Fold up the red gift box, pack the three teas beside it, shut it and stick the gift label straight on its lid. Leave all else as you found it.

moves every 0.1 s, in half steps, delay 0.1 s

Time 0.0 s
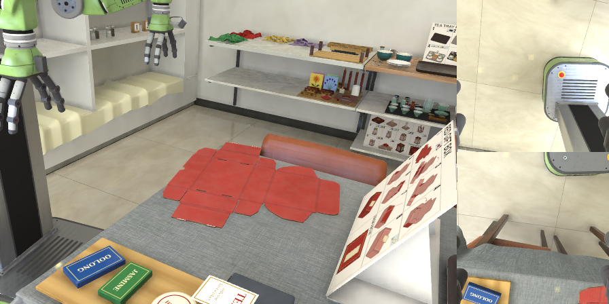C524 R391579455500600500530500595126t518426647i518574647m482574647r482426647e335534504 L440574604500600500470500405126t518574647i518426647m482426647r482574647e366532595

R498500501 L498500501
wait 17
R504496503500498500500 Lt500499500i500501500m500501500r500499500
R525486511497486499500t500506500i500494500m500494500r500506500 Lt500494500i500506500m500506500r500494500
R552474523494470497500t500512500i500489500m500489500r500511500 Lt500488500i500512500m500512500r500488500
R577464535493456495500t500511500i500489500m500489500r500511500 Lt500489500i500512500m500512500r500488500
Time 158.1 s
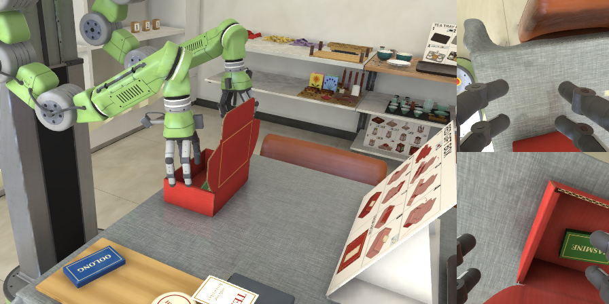C524 R475609455513599495506505600104t519441646i518560646m482559646r482440646e400581476 L510605541516598492581483444044t518530647i518470647m482470647r482530647e431572566

R433504398493456504500
R433504398493456504500
R433504398493456504500
R433504398493456504500
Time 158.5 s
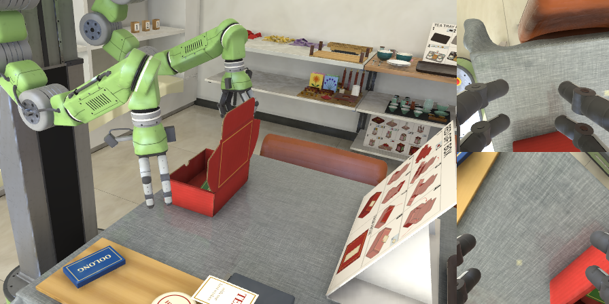C524 R461610434513599495474508596104t519441646i518560646m482559646r482440646e392580472 L510605541516598492581483444044t518530647i518470647m482470647r482530647e431572566

R435504401493456504500
R437504405493458504500
R441504412493462504500
R449502421493466504500
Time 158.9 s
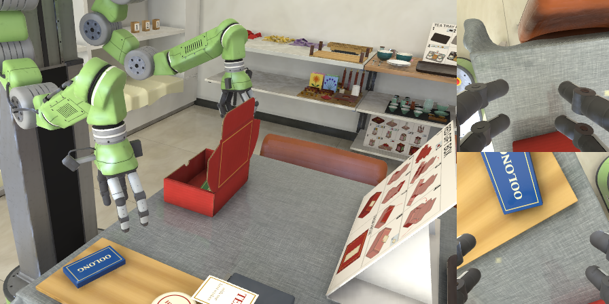C524 R448611413513599495446511583104t519441646i518560646m482559646r482440646e389577467 L510605541516598493581483444044t518530647i518470647m482470647r482530647e431572566

R456504433496472505500
R467512450497478506500 L498500501
R477514467499486507500
R489508485500494504500e502484495 Le500502500
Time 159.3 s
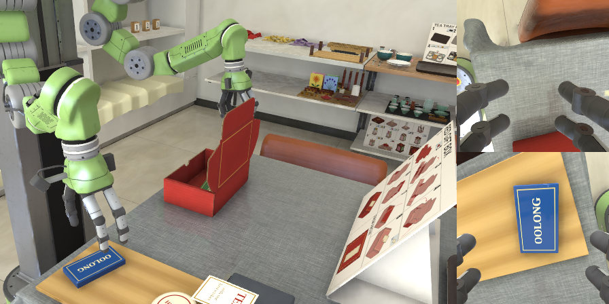C524 R440613400510599496430510571104t519441646i518560646m482559646r482440646e389575462 L510605541516598493581483444044t518530647i518470647m482470647r482530647e431572566

R495500496
hold
hold
hold
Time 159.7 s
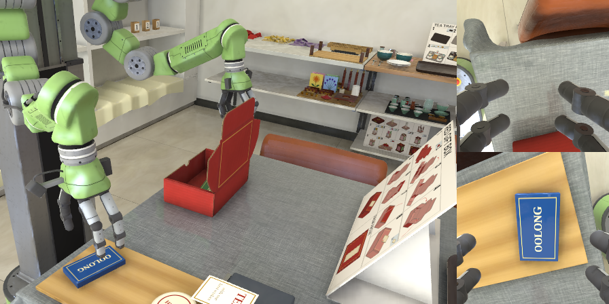C524 R439614399509600496429509570104t519441646i518560646m482559646r482440646e389573461 L510605541516598493581483444044t518530647i518470647m482470647r482530647e431572566

R498514501500500504500i500497500m500498500r500502500e506512494 Le506508499
R497532499503498510500t500506500i500492500m500492500r500508500e512514489
R497542499504498511500t500511500i500487500m500488500r500513500e512510489
R499540498505500509500t500511500i500494500m500494500
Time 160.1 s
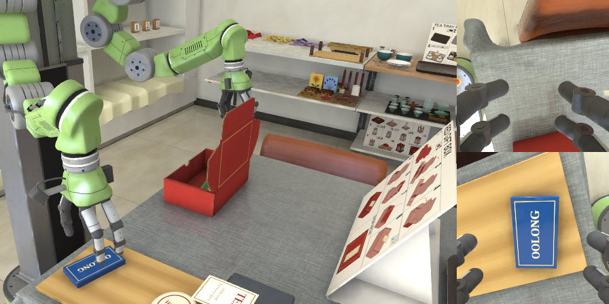C524 R439618399504600498428505570096t519444646i518555646m482555646r482444646e390575460 L510605541516598493581482444044t518530647i518470647m482470647r482530647e432573566

R497540499503500505500i500494500m500494500r500506500
R498536501502500503500t500496500i500495500m500495500r500504500
R498530501t500502501i500485500m500485500r500512500
R498526501t500499500i500499500m500499500r500501500
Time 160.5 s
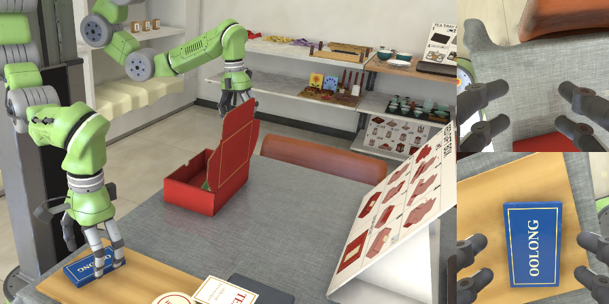C524 R439626399500600500428500570081t519450647i518547646m482547646r482453646e392576458 L510605541516598493581483444044t518530647i518470647m482470647r482530647e432573566

R498520501t500502500i500499500m500499500r500501500
R498514501t500502500i500506500m500506500r500494500
R498508501t500502500
Rr500497500
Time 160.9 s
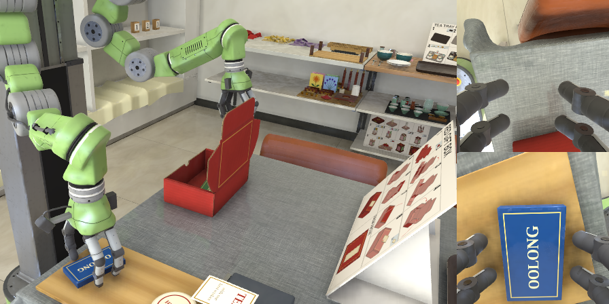C524 R438631399500600500428500570077t519452647i518545646m482545646r482455647e391578459 L510605541516598493581483444044t518530647i518470647m482470647r482530647e432573566

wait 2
Rt500505500i500495500m500495500r500505500
hold
Rt500505500i500495500m500495500r500505500
Rt500505500i500495500m500495500r500505500
